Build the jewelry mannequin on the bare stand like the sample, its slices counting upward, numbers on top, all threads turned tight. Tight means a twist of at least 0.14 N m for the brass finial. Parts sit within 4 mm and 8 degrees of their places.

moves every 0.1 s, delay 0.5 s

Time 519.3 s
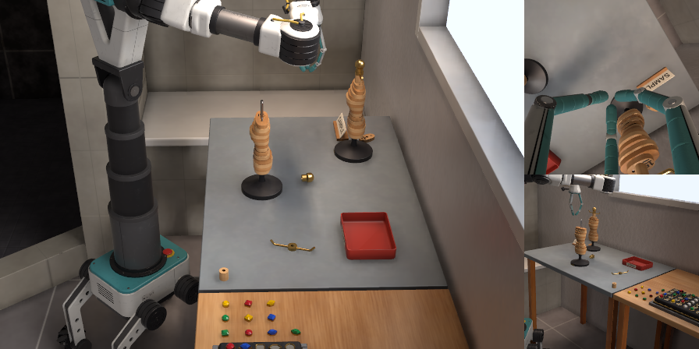C533 R537749789500600500591500541010t500489700i510505700m490505700e523689699

R516472516498511497500t500504499i494496498m506496498
R526473526496517495500t500498502i503502502m498502502
R534480533495522494500e514497547
R541493537495527492500t500498501e513492550
R544505538495531490500e510492548
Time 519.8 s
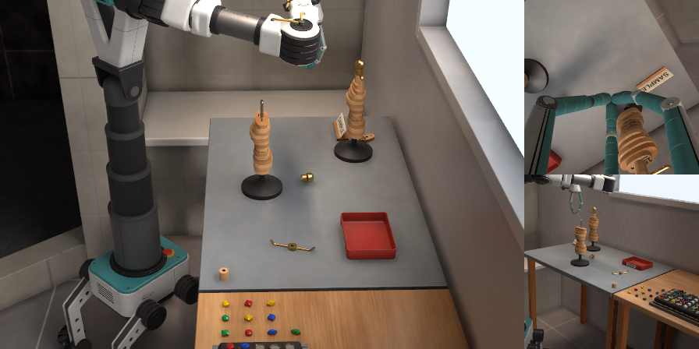C533 R538745790500600500592500539000t500493698i505503698m494503698e524688701

R543519534496533488500m499500500e507499547
R540529529497533487500e503509542
R535538521498533486500
R531544513498533486500
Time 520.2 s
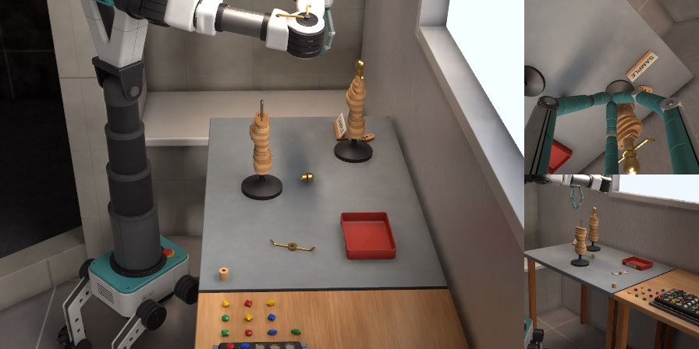C533 R548739798505600495598496520004t500491700i508504700m493504700e528689712

R526549505499532485500
R523553500500532484500
R520555494501531483500
R518557490502531482500e494527509
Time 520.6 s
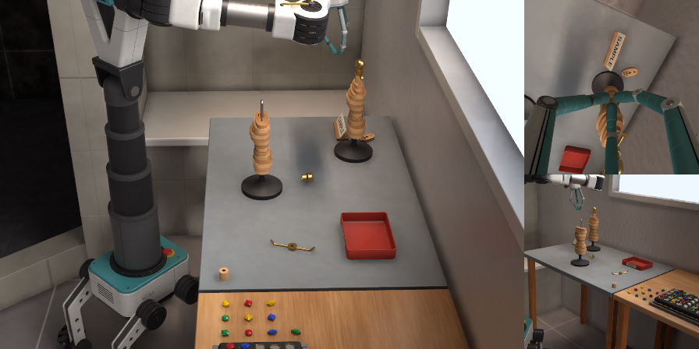C533 R566747810515598485596482477006t500491700i508505700m492505700e531689733

R516559487502530482500e492528507
R515560485503528483500
R513556485503524485500
R511548486503519488500
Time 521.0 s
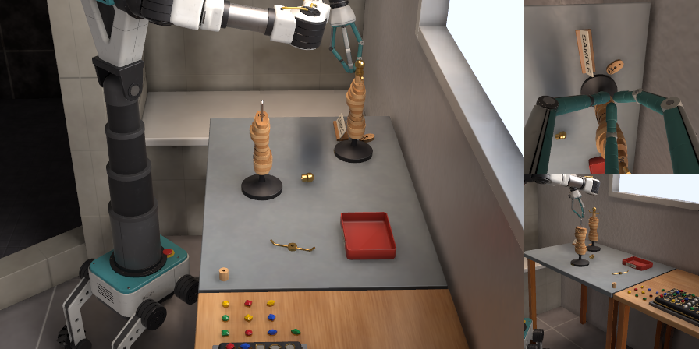C533 R576765810524594476575466443006t500491700i508505700m492505700e529698740

R507534489502512491500
R504522493501507494500
R501510496
hold
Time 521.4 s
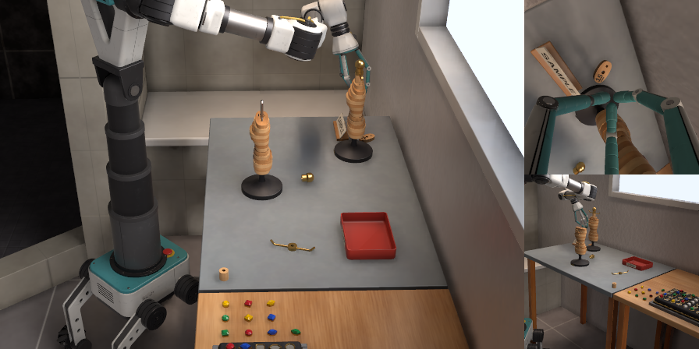C533 R582784806532590469546457423006t500491700i508505700m492505700e527706742

hold
hold
R500503499
R501509498
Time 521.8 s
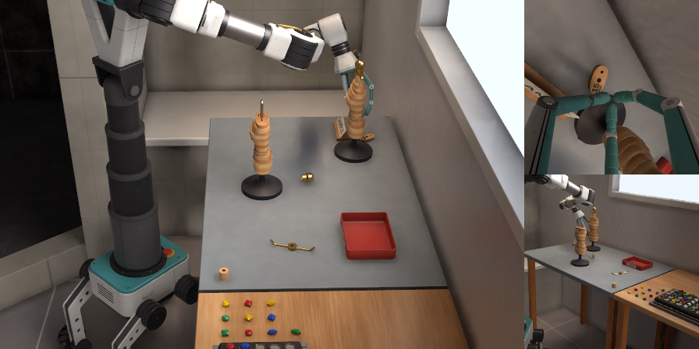C533 R585796802536587465529454416006t500491700i508505700m492505700e524714744

R504517496
R506523495
R507527493
R507527493
R505523494
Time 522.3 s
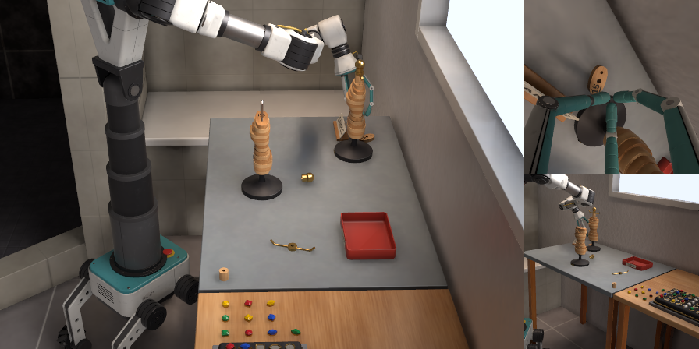C533 R585797802536587465529454416006t500491700i508505700m492505700e524714744

R503516496
R501509497
hold
hold
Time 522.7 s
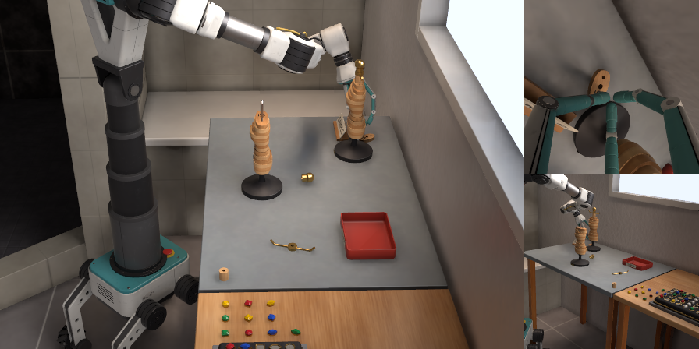C533 R587804800536587465529454416006t500491700i508505700m492505700e522717745

hold
hold
hold
hold
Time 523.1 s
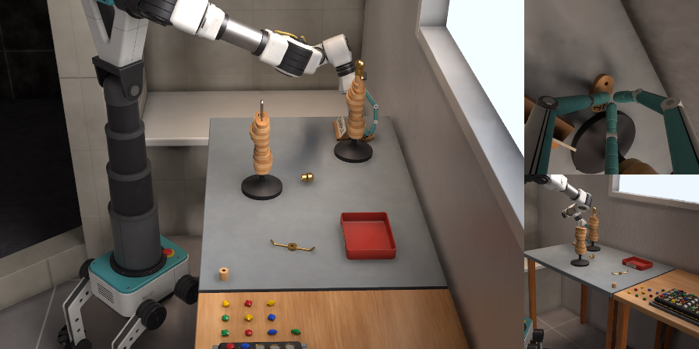C533 R589812798536587465529454416006t500491700i508505700m492505700e521720746

R499497499500501500500
hold
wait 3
R498500500
R498501500
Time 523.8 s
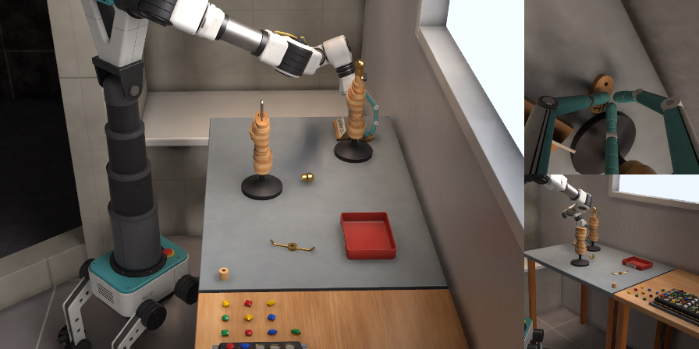C533 R589812798536587465529454416006t500491700i508505700m492505700e521720746

R498503500
R499503500
R499502500
R499502500
R498502500
R498503500
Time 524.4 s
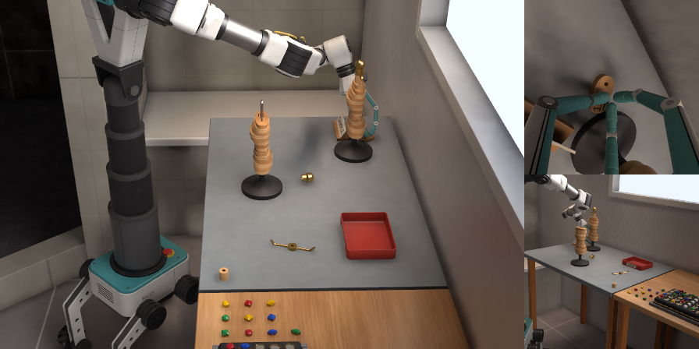C533 R589812798536587465529454416006t500491700i508505700m492505700e520720747

R498504499t500498501
R499498499t500496501
hold
hold
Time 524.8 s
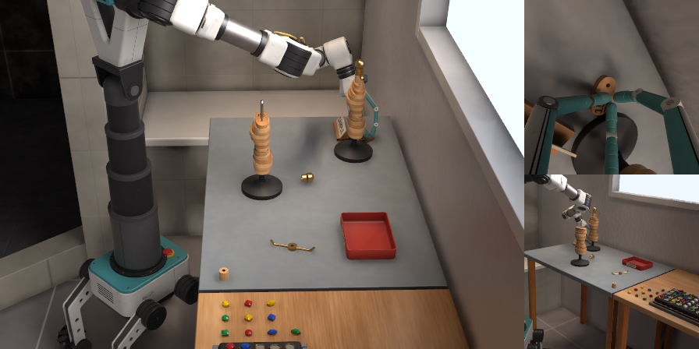C533 R589813798536587465528454416005t500492699i508505700m492505700e520721747

Rt500496502
hold
hold
hold
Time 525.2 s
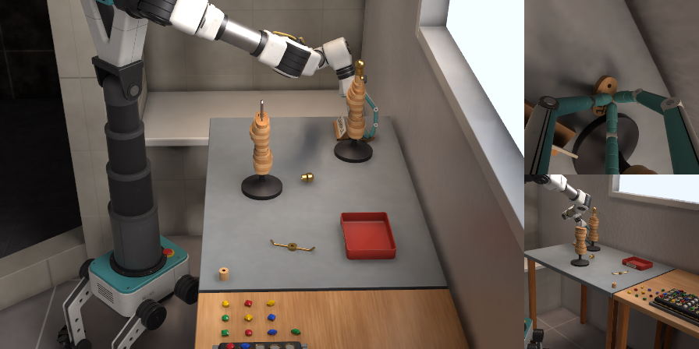C533 R589814798536587465528454416004t500492699i508505700m492505700e520721748

hold
hold
R498500500
R498501500
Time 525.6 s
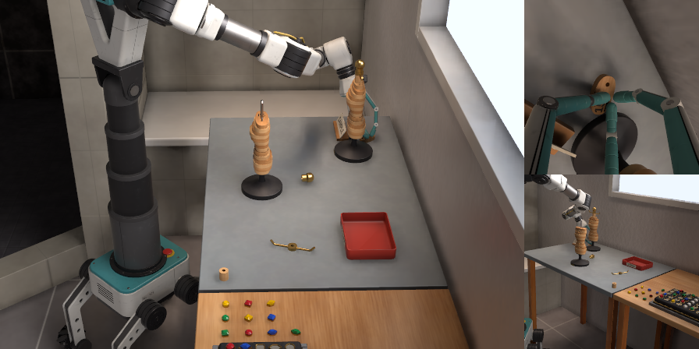C533 R590813798536587465529454416006t500491700i508505700m492505700e520721747

R499502501
R500502504
R502501507t500496501
R504500511t500495501
R506500514t500494501
R506500516t500493502
R506501516
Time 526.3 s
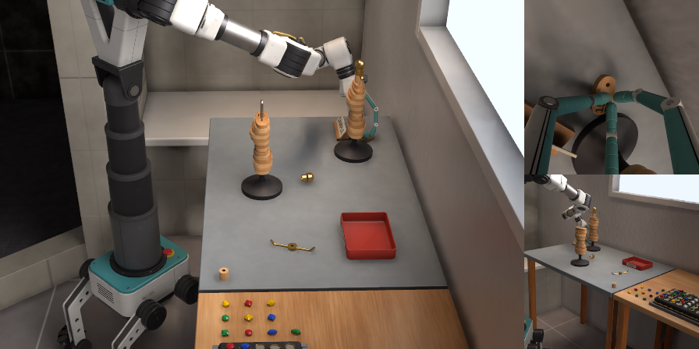C533 R590813798536587465528454416005t500492699i508505700m492505700e520721748

R506501516t500493502
R506501515
R505501513t500492503
R503501510
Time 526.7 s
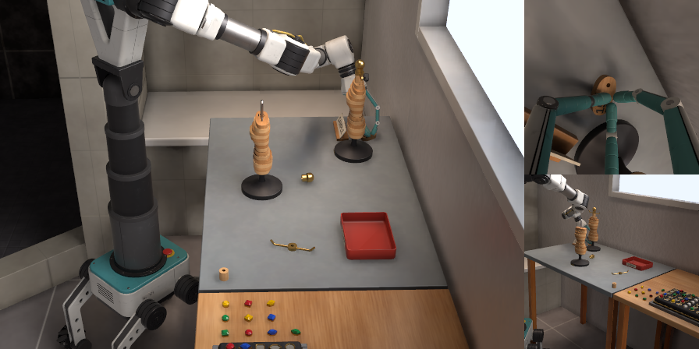C533 R592814802535587465529454416005t500492699i508505700m492505700e519721752

Rt500491503
R499501502
hold
Rt500491503
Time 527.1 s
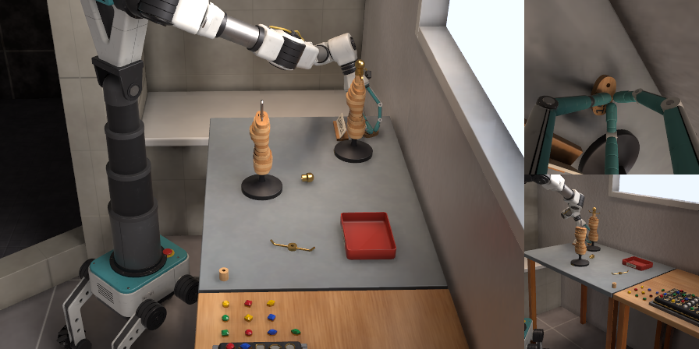C533 R594814808535587465528454416004t500493698i508505700m492505700e516721763

hold
R498497500t500491503
R496493501
R492484504
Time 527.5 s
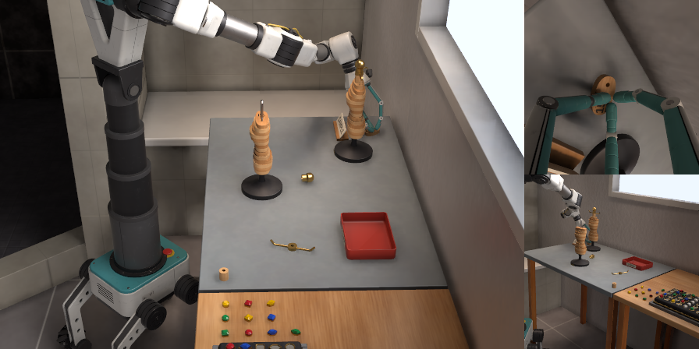C533 R595813809536587465528454416005t500492699i508505700m492505700e516721765

R486471505501499500500
R479457505503498503500t500502499
R471446504506496509500t500507498e519479463
R467441504509494514500t500507498e519476461
R466443506511493516500e516476464
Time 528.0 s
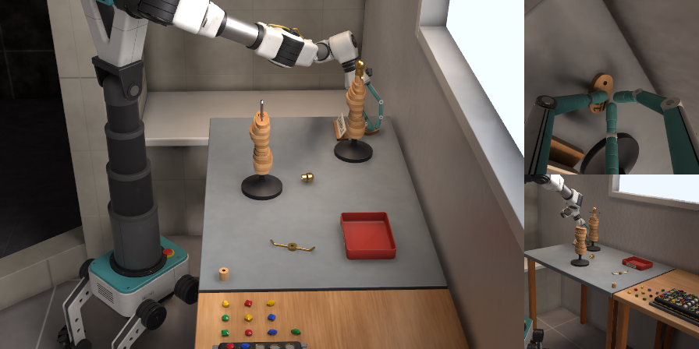C533 R595812810536587465529454416009t500486701i508505700m492505700e516721764

R472451510511493516500
R483462516510493515500
R496474522509494513500
R509488525508495511500
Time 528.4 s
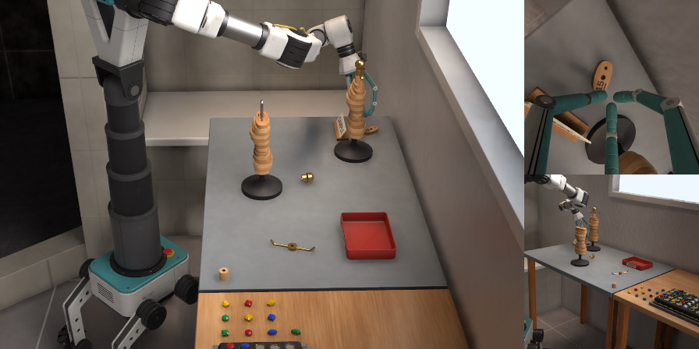C533 R587798812532590471534460415008t500488700i508505700m492504700e521717755

R518500522508495510500
R524512513508495509500
R525523500508496508500
R524535486506497506500
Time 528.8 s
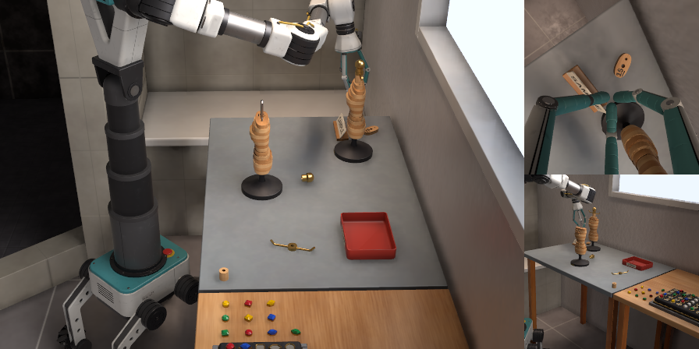C533 R578783817517597485547479414006t500490700i508505700m492504700e525710745

R520543477504498504500
R515545475
R510539478
R504529485
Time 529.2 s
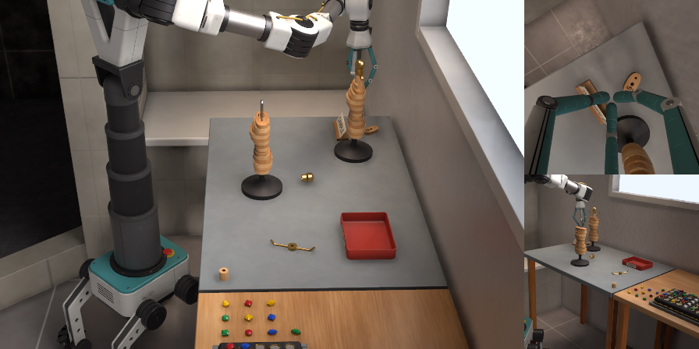C533 R585786824504600496554495416006t500490700i508505700m492504700e525708754

R500518492
R498508497
R498502499500500499500
hold
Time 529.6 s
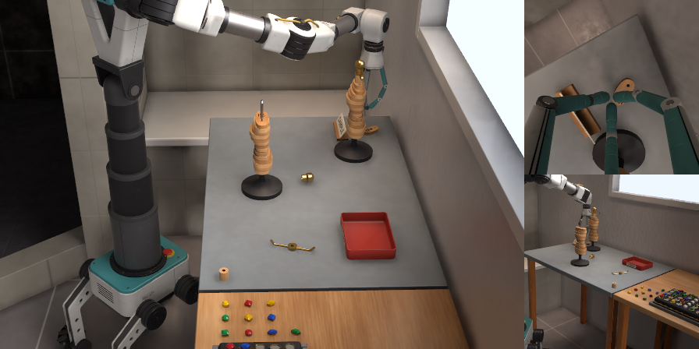C533 R592801817499600500556500417006t500490700i508505700m492504700e523712757

hold
hold
hold
R497498499
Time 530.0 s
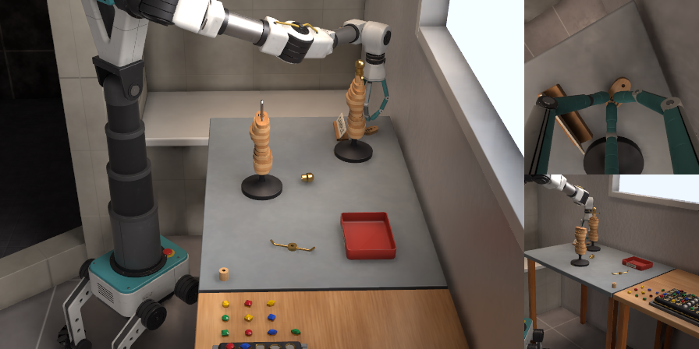C533 R592806815500600500556500417006t500490700i508505700m492504700e522714757

R496498500
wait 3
Rt500490500i511506500m489506500
Rt500488500m488507500
Rt500487500i512507500m488507500
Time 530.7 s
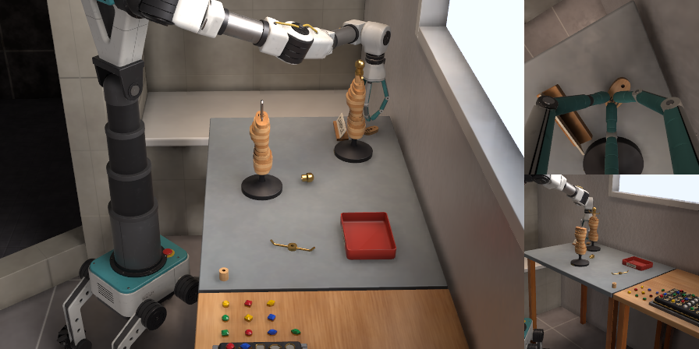C533 R592806815500600500556500417006t500490700i508505700m492504700e522714757

Rt500486500i513508500m486508500
Rt500485500i514508500m486508500
Rt500485500i514508500m486508500
Rt500485500i512507500m488507500
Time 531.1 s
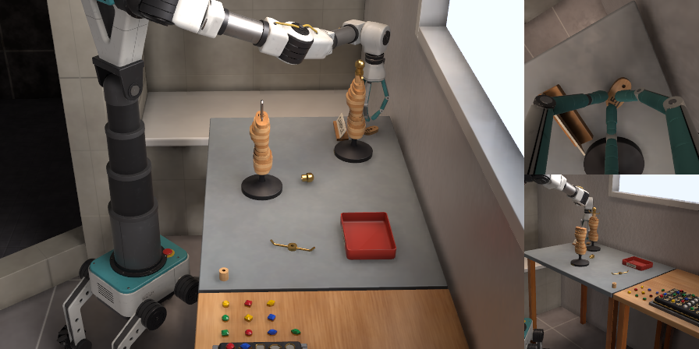C533 R592806815500600500556500417024t500482700i516509700m484509700e522714757

hold
hold
hold
hold
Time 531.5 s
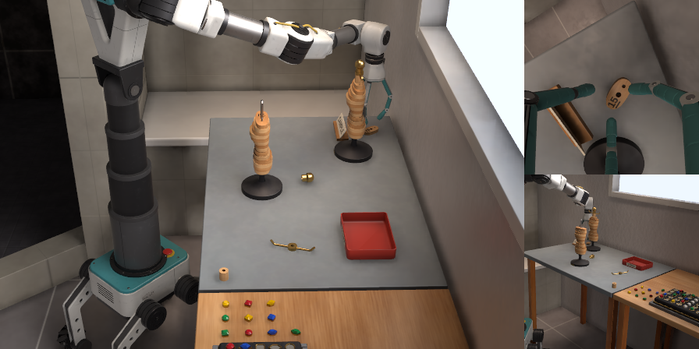C533 R592806815500600500556500417058t500465700i530518700m469518700e522714757

R497502500
R496508502500499500500e497499510
R495516503
R495521505
R496521503500499500500
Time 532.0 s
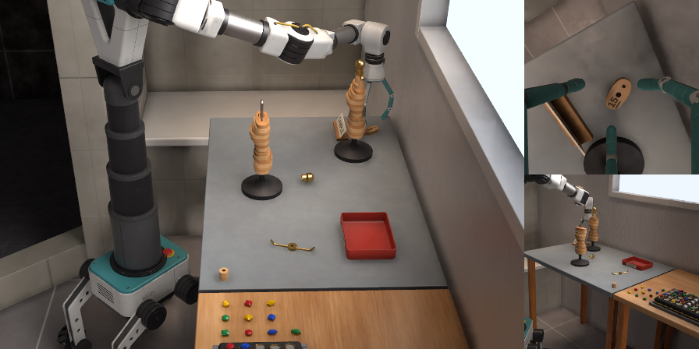C533 R592806815500600500556500417080t500453700i540523700m459523700e522714757

R496517501
R497509500
hold
hold
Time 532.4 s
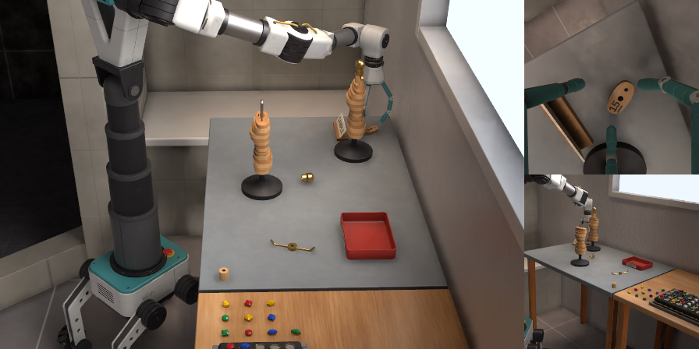C533 R592810816500600500557500418080t500453700i540523700m459523700e521714759

hold
Ri489494500m512493500
hold
hold
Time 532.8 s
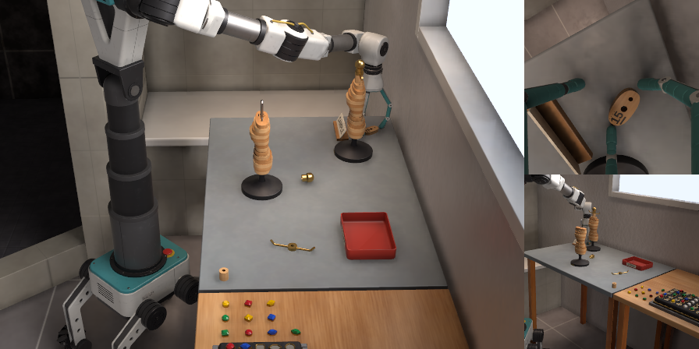C533 R591816817500600500557500418081t500453700i540523700m459523700e518716765

Ri492496499m508497499
Ri488495497m512497498
Ri484494496m516497497
Ri481495496m519497497
Ri478496496m523497496
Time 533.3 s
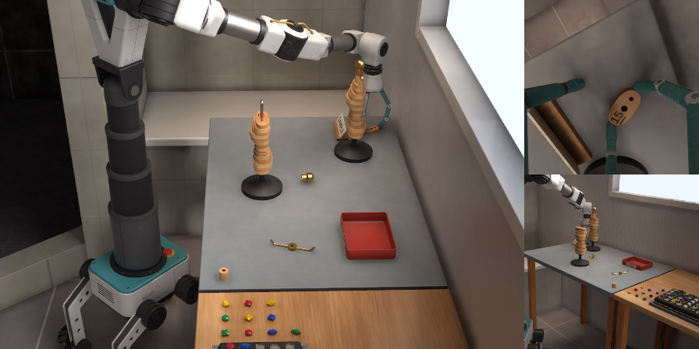C533 R591817817500600500558500418070t500453700i534519700m466518700e518716766

Ri476499496m524498496
hold
hold
hold
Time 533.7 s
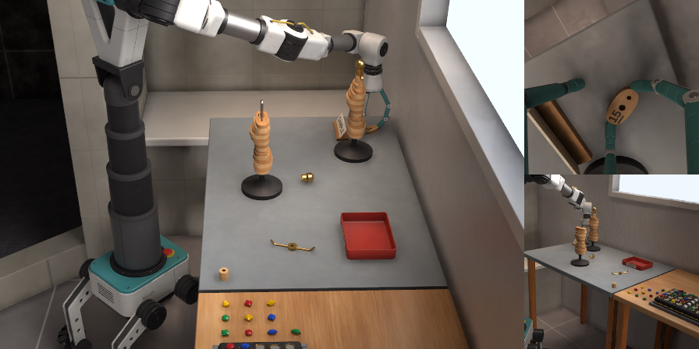C533 R591817817500600500558500418068t500453700i533516699m467517700e518716766

hold
R496498498
hold
hold
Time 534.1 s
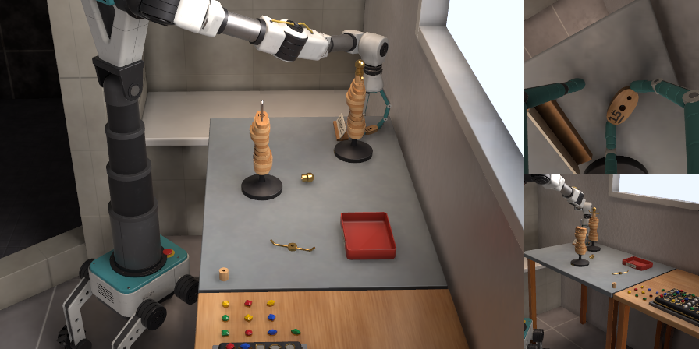C533 R591817817500600500558500418068t500453700i532517700m467518700e518716766

hold
hold
R497492499
R496484499
R493469498
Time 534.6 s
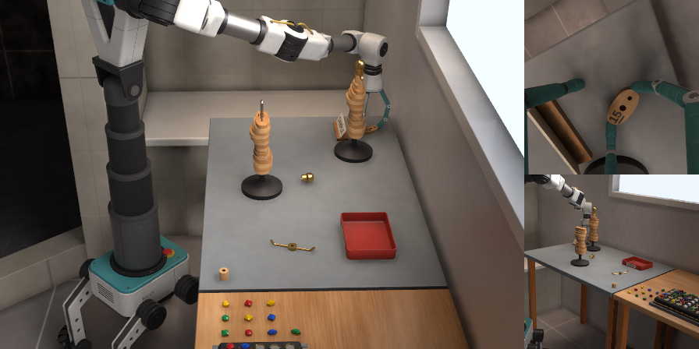C533 R591817817500600500558500418068t500453700i532517700m467518700e518716765

R489458497
R480451494
R470453492e512489451
R456459488
R446465486
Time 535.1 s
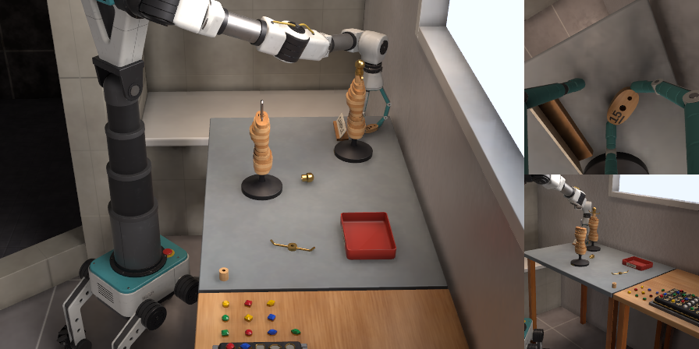C533 R591814817500600500557500418068t500453700i532517700m467518700e519716763

R444469485
R449473487
R462478491
R474485495
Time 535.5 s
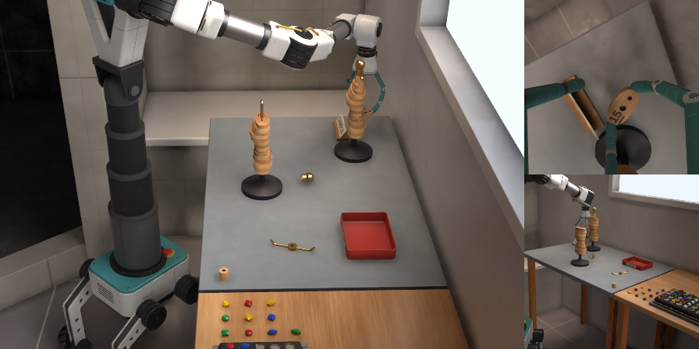C533 R584798815501600500557500418068t500453700i532517700m467518700e524713747

R486491497
hold
hold
hold
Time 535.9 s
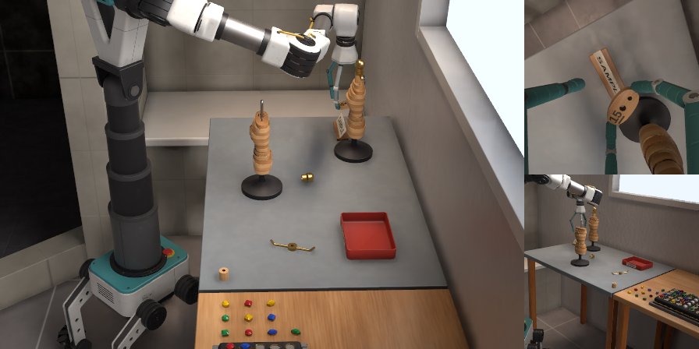C533 R566788810501600500557499418068t500453700i532517700m467518700e525711728

hold
hold
hold
R499499501
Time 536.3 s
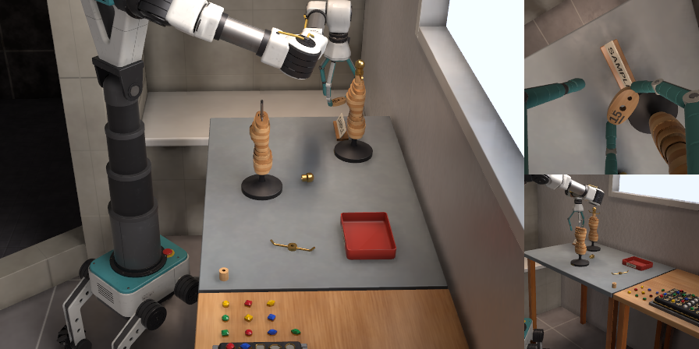C533 R562785809500600500557500418068t500453700i532517700m467518700e525710724

R500499501
hold
hold
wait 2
B494502500
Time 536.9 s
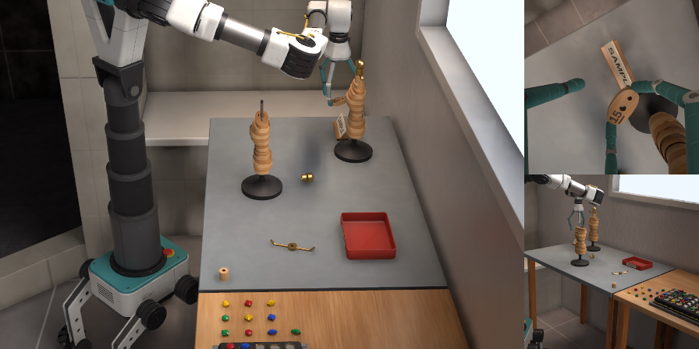C533 R562785809500600500557500418068t500453700i532517700m467518700e525710724

B481506500
B467511500
B456515500
B449518500
B444519500
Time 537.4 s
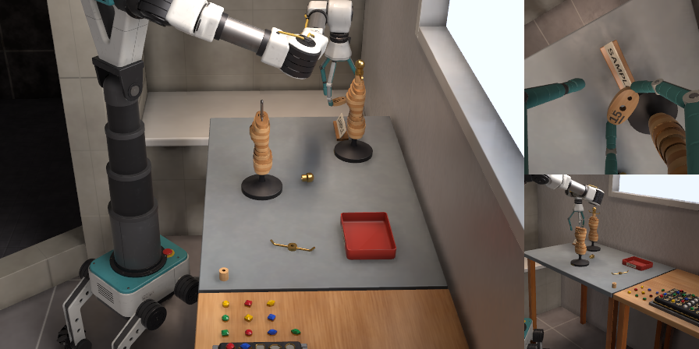C533 R562785809500600500557500418068t500453700i532517700m467518700e525710725

R498499501 B444519499
B448517499
B457514500
B468510500
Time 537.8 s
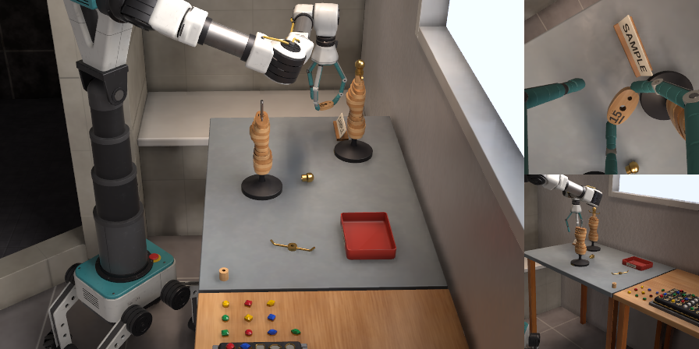C533 R545785800500600500557500418068t500453700i532517700m467518700e508710715

B481506500
hold
hold
hold
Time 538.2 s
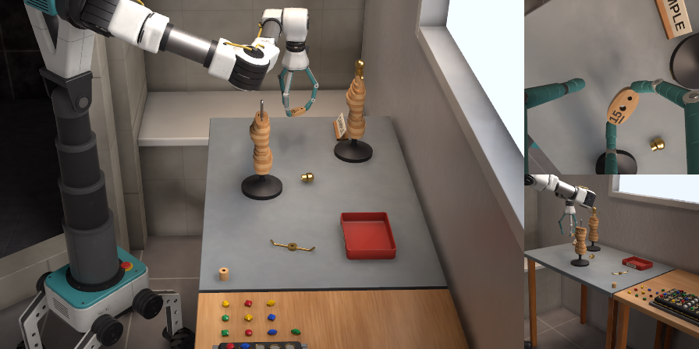C533 R524785789500600500557500418068t500453700i532517700m467518700e487710704

hold
hold
hold
hold
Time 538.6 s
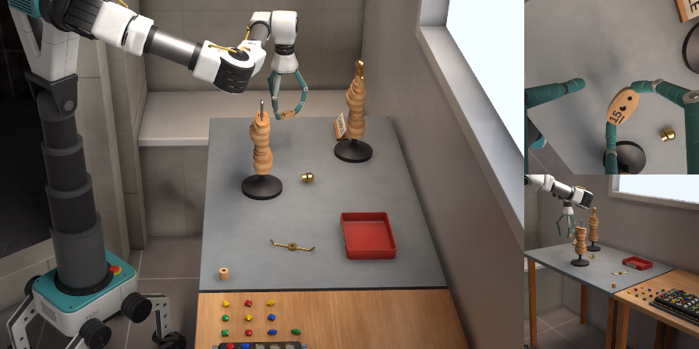C533 R520785786500600500557500418068t500453700i532517700m467518700e482710702

hold
hold
R498493499
R498487499500498500500
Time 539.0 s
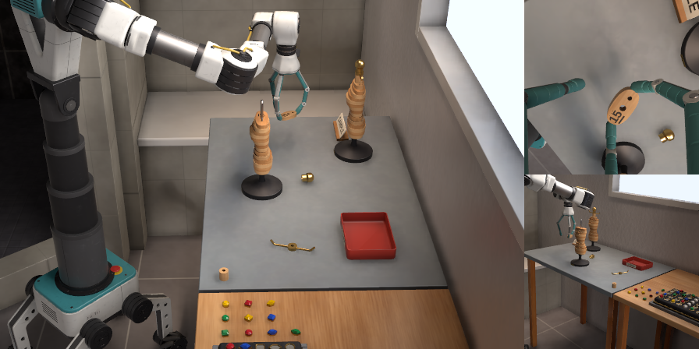C533 R520786786500600500557500418068t500453700i532517700m467518700e483710701

R498480498500491500500
R496476497500483500500
R496474495500474500500
R495472494500468500500
R494473493500465500500
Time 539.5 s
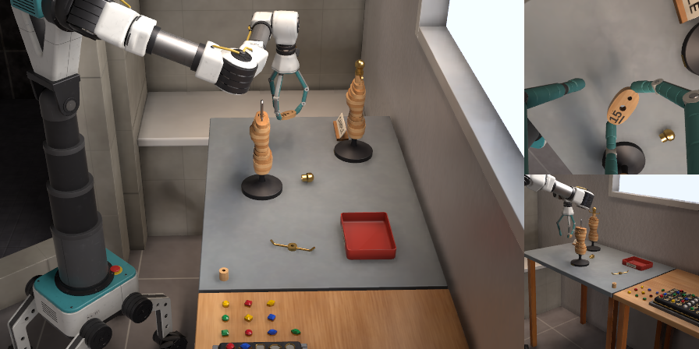C533 R520785786500600500557500418068t500453700i532517700m467518700e483710702

R494474492500464500500
R494475491500464500500
R493477490500464500500
R494478490500464500500
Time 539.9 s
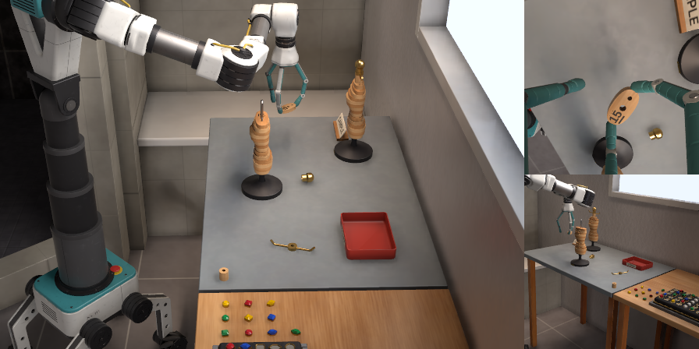C533 R519777785500600500574500433068t500453700i532517700m467518700e484706699

R493479490500464500500e501486488
R494480490499464501500
R493482489499463501500
R493483489500463500500
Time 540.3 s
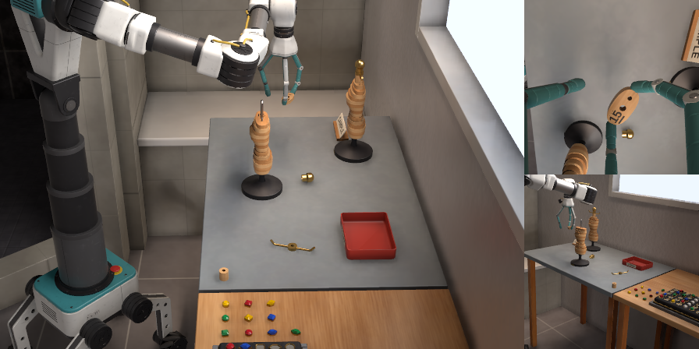C533 R518769783500600500594500466068t500453700i532517700m467518700e484703697

R493483488500464500500
R492483488500464500500
R493484488500464500500
R493485488500463500500
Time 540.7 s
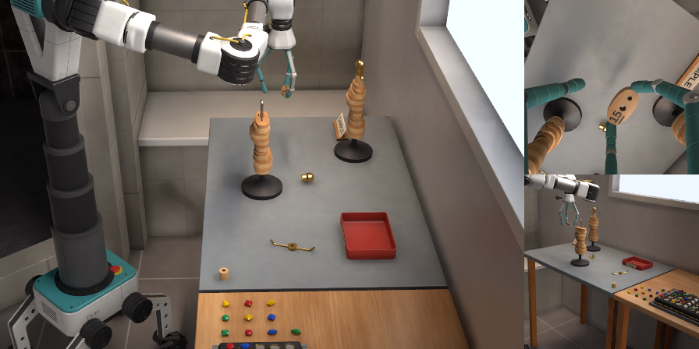C533 R516761779500600500599500515068t500453700i532517700m467518700e485697692

R493485487500463500500
R493485487500464500500
R493485487500464500500
R493486486500464500500
